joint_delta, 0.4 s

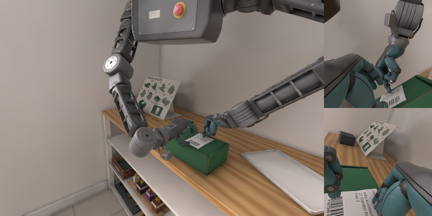R joints -40 67 -57 119 74 25 -48, 34 -155 871, 2 36 -93, 74 62 25, 0, tips 21 44 80, 17 48 125, 7 44 74, -10 41 66. L joints -35 -5 -87 47 55 97 -55, -65 -130 894, 74 -19 -64, -63 12 -77, 33, tips 15 -22 124, 24 -70 125, 6 -70 125, -10 -40 65. Torso joints 614. Base. Camera -604 -367 1185, 78 55 -29, 58 -81 3

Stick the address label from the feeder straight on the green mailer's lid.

R484508503515513508479500t500500500i500499499m500500500r500500500 L454587488588471529478499t500499500i500500500m500500500r500500500 B500500500
